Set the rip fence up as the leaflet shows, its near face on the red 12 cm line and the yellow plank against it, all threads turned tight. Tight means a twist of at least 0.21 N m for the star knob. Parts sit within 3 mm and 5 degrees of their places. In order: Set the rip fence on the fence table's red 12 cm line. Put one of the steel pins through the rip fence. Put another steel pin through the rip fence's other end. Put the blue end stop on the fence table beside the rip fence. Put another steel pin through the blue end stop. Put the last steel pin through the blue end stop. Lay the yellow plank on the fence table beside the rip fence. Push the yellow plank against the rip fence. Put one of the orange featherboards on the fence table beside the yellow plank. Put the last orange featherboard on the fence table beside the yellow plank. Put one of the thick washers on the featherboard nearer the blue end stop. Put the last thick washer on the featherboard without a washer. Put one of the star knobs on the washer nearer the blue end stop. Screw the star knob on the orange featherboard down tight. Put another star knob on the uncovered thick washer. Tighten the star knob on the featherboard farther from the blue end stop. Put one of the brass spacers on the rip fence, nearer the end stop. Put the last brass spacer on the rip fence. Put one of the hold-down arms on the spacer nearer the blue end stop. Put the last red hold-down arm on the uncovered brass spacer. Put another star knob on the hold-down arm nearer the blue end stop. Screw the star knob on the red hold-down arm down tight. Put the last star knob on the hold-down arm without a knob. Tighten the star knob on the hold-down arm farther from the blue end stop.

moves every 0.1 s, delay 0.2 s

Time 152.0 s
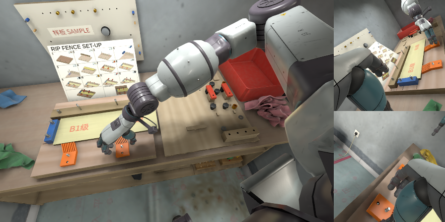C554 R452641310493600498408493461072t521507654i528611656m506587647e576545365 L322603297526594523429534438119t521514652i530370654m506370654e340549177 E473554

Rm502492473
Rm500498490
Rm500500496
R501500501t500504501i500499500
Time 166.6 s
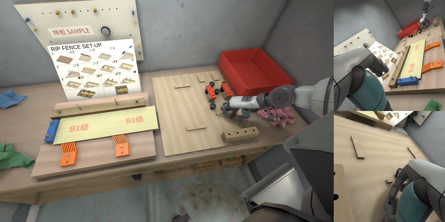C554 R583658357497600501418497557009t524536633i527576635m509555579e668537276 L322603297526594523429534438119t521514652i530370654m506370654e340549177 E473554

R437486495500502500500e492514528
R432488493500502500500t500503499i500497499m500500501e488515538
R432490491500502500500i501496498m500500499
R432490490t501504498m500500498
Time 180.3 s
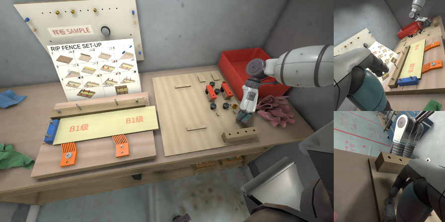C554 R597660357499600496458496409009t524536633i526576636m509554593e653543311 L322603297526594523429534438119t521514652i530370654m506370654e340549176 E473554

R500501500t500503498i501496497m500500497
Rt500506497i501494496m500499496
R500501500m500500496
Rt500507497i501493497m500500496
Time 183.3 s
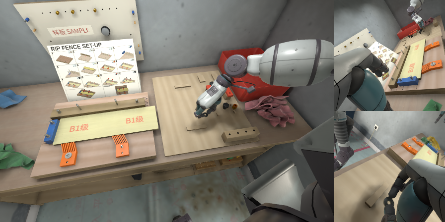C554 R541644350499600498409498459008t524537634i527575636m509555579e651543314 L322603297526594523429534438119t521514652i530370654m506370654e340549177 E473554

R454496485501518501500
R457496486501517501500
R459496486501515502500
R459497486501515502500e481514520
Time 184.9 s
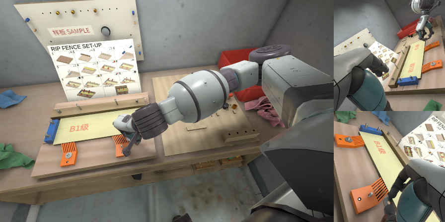C554 R458641318498600500423498564008t524537634i527575636m509555579e582579356 L322603297526594522429534438119t521514652i530370654m506370654e340549177 E473554

R497507497e492507498
Re499503499
R500502500
hold
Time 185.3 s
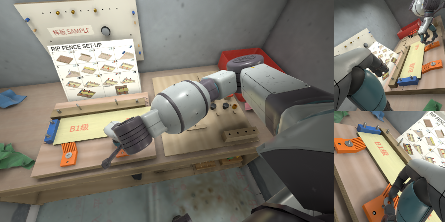C554 R452644314498600501429498570008t524537634i527575636m509555579e571586356 L322603297526594523429534438119t521514652i530370654m506370654e340549177 E473554

hold
hold
R500502500
R500503500
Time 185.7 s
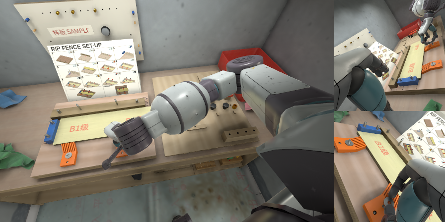C554 R452645314498600502429497570008t524537634i527575636m509555579e571586356 L322603297526594523429534438119t521514652i530370654m506370654e340549177 E473554

R500505499
R500505499
R500505500
R500504501
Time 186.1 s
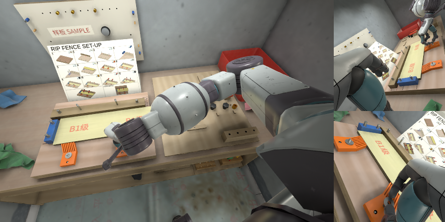C554 R452646314498600502429498570008t524537634i527575636m509555579e570587356 L322603297526594523429534438119t521514652i530370654m506370654e340549177 E473554

R500505500
R500505500
R500505500
R500505500
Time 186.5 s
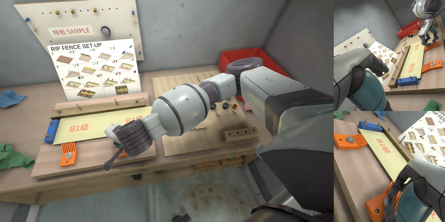C554 R452648314498600502429497570008t524537634i527575636m509555579e571588355 L322603297526594523429534438119t521514652i530370654m506370654e340549177 E473554

hold
R500501500500500501500
R500500500500500500500
hold
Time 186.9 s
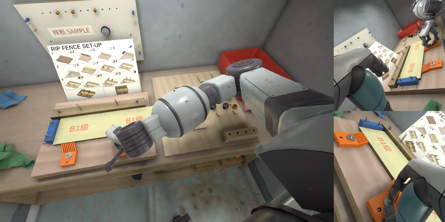C554 R452650313498600502429498570008t524537634i527575635m509555579e571589354 L322603297526594523429534438119t521514652i530370654m506370654e340549177 E473554

hold
hold
hold
hold
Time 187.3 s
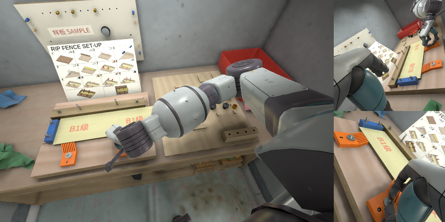C554 R452650313498600502429498570008t524537634i527575635m509555579e571589354 L322603297526594523429534438119t521514652i530370654m506370654e340549177 E473554

Rt500504498i501496499
Rt500501500i500499500
Rt500499500i500501500
hold
Rt500498500i500502500
Rt500498500i499503500m500500501
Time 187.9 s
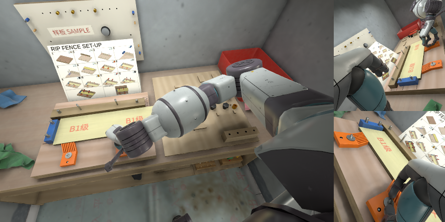C554 R452650313498600502429497570008t524536634i527575636m509555579e571589354 L322603297526594523429534438119t521514652i530370654m506370654e340549177 E473554

Rt500495500i499505500
Rt500493501i499510500m500499506
Rt500496500i499508500m500499509
Rm500499509
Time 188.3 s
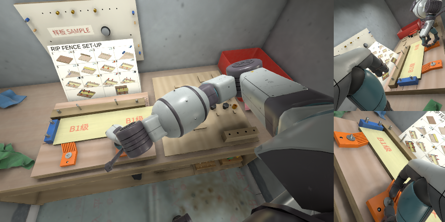C554 R452650313498600502429498570011t524534634i526577636m509555579e571589354 L322603297526594523429534438119t521514652i530370654m506370654e340549177 E473554

R500496500m500500507
R500486500m500501504
R500478500t500501500
R500476500m500501501
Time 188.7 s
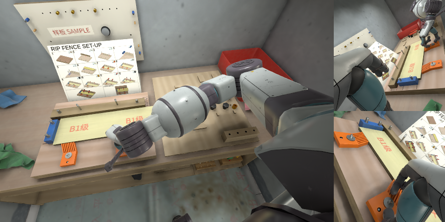C554 R452650313498600502429498570020t524530634i525586636m509553589e571589355 L322603297526594523429534438119t521514652i530370654m506370654e340549177 E473554

R499481500m500500501e497490505
R500490500e498493503
Re500497501
hold
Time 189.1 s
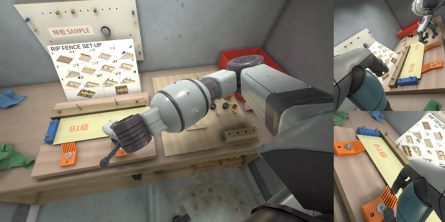C554 R451640314498600502429497570020t524530634i525586636m509555592e570585356 L322603297526594523429534438119t521514652i530370654m506370654e340549177 E473554

hold
Ri500500501
Rt500495508i500508510m499501510
Rt500481517i501523518m498512535
Rt502466518i505535516m499545555
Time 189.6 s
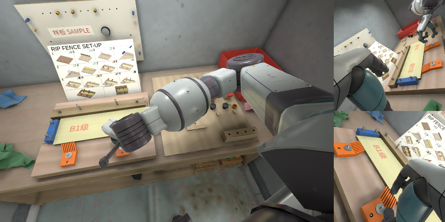C554 R451640314498600502429498570020t524530634i525586636m509554593e570585357 L322604297526594523429534438119t521514652i530370654m506370654e340549177 E473554

Rt500466510i507529507m501571546
Rt497476501i507514500m502552523
Ri504506498m502529502
Ri502504499m501513500
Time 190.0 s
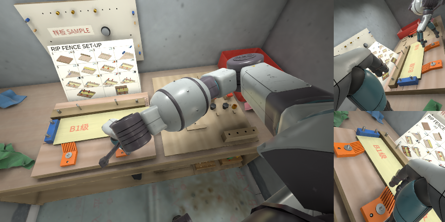C554 R451640314498600502429498570093t525497654i529623655m507598651e570585357 L322603297526594523429534438119t521514652i530370654m506370654e340549177 E473554

Rm500508500
R502498504t499502501i501500500m500494500
R509492512500501500500t499506501i500495500m500489499
R519488524500502501500t500509501i500491500m500489500
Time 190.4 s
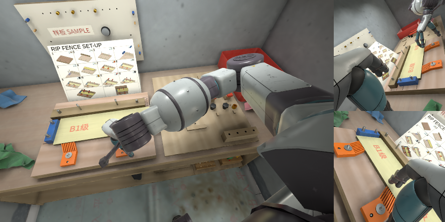C554 R451640314498600502429498570119t522487652i533627655m509629655e570585357 L322603297526594523429534438119t521514652i530370654m506370654e340549177 E473554

R532488537500504500500t500511501i500493499m500491500e550476498
R543490544499505500500t500510500m500491500e561471493
R548492546499506500500t500506499i500496499m500490500e566470486
R550494545500506500500t500504498i500493499m500490500e565472480
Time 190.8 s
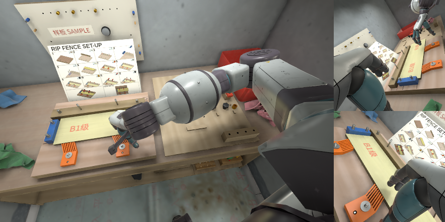C554 R459636323498600502431497572100t521496654i533617656m509616654e583579356 L322604297526594523430534438119t521514652i530370654m506370654e340549177 E473554

R551495542500506500500t500506500i500490500m500489500e563472475
R553498539500506499500t500509500i500490500m500489500e560474472
R554497538500506500500t500510500i500490500m500489500e558474467
R556499536500506500500t500511500i500489500m500490500e553474464
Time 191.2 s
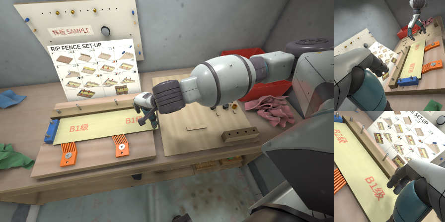C554 R480633342498600501438498578081t522505653i533609654m509603654e611566348 L322603297526594523430534438119t521514652i530370654m506370654e340549177 E473554

R558499533500506500500t500511500i500489500m500495500
R560500531500507499500t500510500i500494500m500497500
R561501527499507499500t500509500i500495500
R561501524500507500500t500499500i500499500
